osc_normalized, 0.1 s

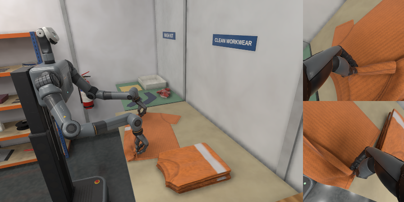R 524 -315 50, -49 4 -87, 87 -5 -49, 0, tips 7 44 121, 23 43 122, 6 58 129, -13 48 121. L 620 152 60, -29 2 -96, -95 8 29, 0, tips 15 -40 124, 24 -53 125, 6 -52 125, -13 -48 121. Base. Camera 445 -1310 791, 17 91 -38, 98 -21 -6

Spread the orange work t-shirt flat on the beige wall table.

[-0.004, 0.004, -0.023, 0.011, 0.025, -0.002, 1.00, 0.000, 0.000, 0.000, 0.000, 0.000, 0.000, 0.000, 0.000, 0.000, 0.000, 0.000, 0.000, 0.020, -0.007, -0.034, 0.002, 0.011, -0.006, 1.00, 0.000, 0.000, 0.000, 0.000, 0.000, 0.000, 0.000, 0.000, 0.000, 0.000, 0.000, 0.000, 0.000, 0.000, 0.000]
